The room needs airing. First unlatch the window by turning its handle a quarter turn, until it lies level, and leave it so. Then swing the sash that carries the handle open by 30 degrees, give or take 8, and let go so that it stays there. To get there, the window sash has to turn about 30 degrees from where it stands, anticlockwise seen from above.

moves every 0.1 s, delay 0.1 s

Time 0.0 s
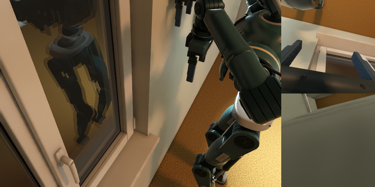C544 R546615480501600500547499588110e593573537 L548624409500600501452501412110e566586338

hold
L499501499500499500500
L497502497501497499500
L494503494503493498500
L490504491504489498500
L485507488506485497500e497529489
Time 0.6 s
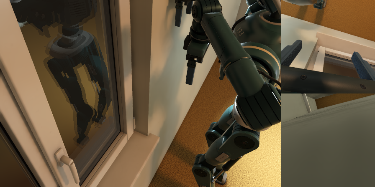C544 R546615480501600500547499588110e594573537 L546625407502600505461505408110e564593335

L481509484507481496500e508527487
L478510482508478496500e524514488
L477511480508476496500e534502490
L476511479508474496500e534498493
L475511479509474495500e529497496
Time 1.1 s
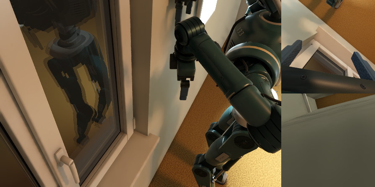C544 R546615480501600500547499588110e593573537 L534631397505597522503522402110e576600330

L473511478510473495500
L472511477509473495500
L473512477509473495500
L473512478509473496500
L472511478509474496500
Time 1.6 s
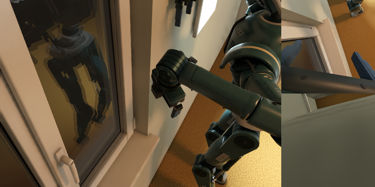C544 R546615480501600500547499588110e593573537 L518637385499591542553536423110e585599329

L471511478510473495500
L471511477510473495500
L472511477509473495500
L472511477509474495500
L471511477509474495500
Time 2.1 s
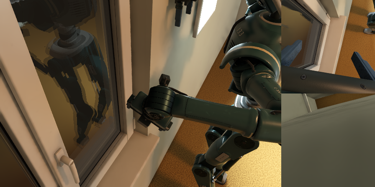C544 R546615480501600500547499588110e593573537 L502643373484583554586539467110e585599329

L471511477509473495500
L471511476509473495500
L472511476510473496500
L471512476510473496500
L471511475509474495500
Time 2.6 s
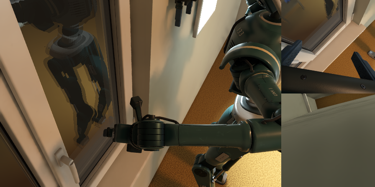C544 R546615480501600500547499588110e593573537 L486650360463575555593530522110e581601329

L471511475509474495500
L471512475510473495500
L471511475510473495500
L473511475509474495500
L474511477508476496500
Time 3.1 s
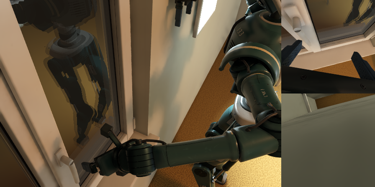C544 R546615480501600500547499588110e593573537 L470656346445570545572512568110e574603329

L478509479507479497500
L482507483506483497500
L487505488504487498500
L492503492503492499500
L496502496502496499500
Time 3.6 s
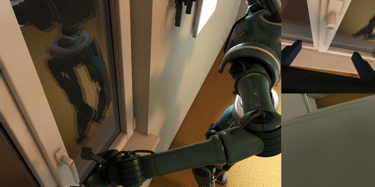C544 R546615480501600500547499588110e593573537 L461660337437569535550500587110e568604330

L498501499
L499500500499499500500
hold
hold
L498506502500500500460
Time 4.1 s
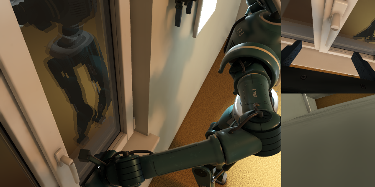C544 R546615480501600500547499588110e593573537 L460660337437570534548500588110e567604331

L493513505500500500460
L488523508500500500460
L484530510500500500460
L482533511500500500460
L483532510500500500460
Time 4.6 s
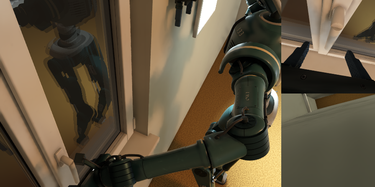C544 R546615480501600500547499588110e593573537 L453673342437570534548500588071e559611332

L486526509500500500460
L490520507500500500460
L493513505500500500460
L496508503500500500460
L499503503501500500466
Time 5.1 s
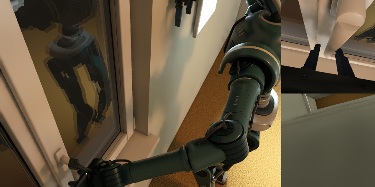C544 R546615480501600500547499588110e593573537 L448683345437570535548499588026e553618334

L501500503502500499500
L504499508504500498500
L506499513507500496500
L510498520511501494500
L513496527515501492500
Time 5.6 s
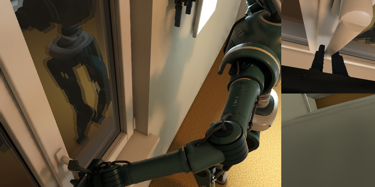C544 R545615480501600501547499588110e593573537 L449683346438569537546494588017e553618334

L515493531517502490500
L516490533518503490500
L516488532519503490500
L515486530519504491500
L514484529518504492500
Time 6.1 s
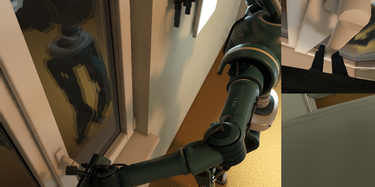C544 R545615479501600501547499588110e594573537 L453681354448565556541461582017e552619334

L513482528518504492500
L513479526519503492500
L512478525519503492500
L511476523519503492500
L510474522520503492500
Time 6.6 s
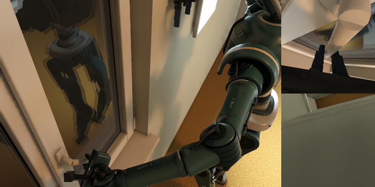C544 R545615480501600501547499588110e593573537 L457676361458553574532433567017e550621335

L509473520520503493500
L508471518520503493500
L507470516520502493500
L506469514520502493500
L505468512520502493500
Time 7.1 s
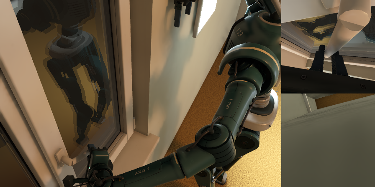C544 R545615480501600501547499588110e593573537 L460669366466535587520412543017e548624337

L504467510520502493500
L503462507520501494500
L503462504520501494500
L501463502519500495500
L500466500517500496500
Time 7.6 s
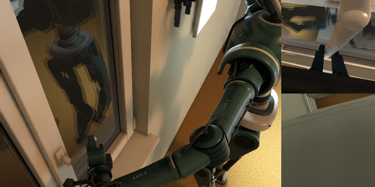C544 R545615480501600501547499588110e593573537 L461660369470512595503401514017e546627339

L499470499513500498500
L499473498510499500500
hold
hold
hold
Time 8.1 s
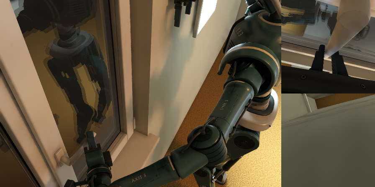C544 R545615480501600501547499588110e593573537 L461656369471503596496400502017e545628339

L500482497
L503484496503497504500
L508487494503495504500
L514490492502494504500
L521493490502492503500
L526496489501491503500
